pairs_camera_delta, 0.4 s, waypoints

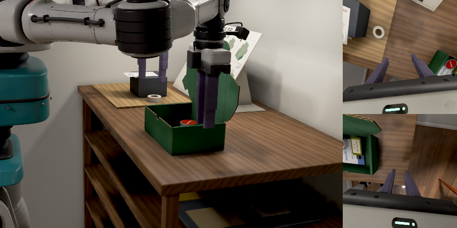R 77 14 1078, -3 96 27, 33 27 -91, 30. L -62 -120 1537, -4 96 28, 76 21 -62, 76. Base. Camera 430, 3 -96 -27

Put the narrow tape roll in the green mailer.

R: position x=+0 y=+0 z=+0 rotation rx=+0.0 ry=+0.0 rz=-0.1 | L: position x=+10 y=-25 z=+122 rotation rx=+1.1 ry=-10.6 rz=-3.0 | base forward=+0 left=+0 turn_left=+0.0
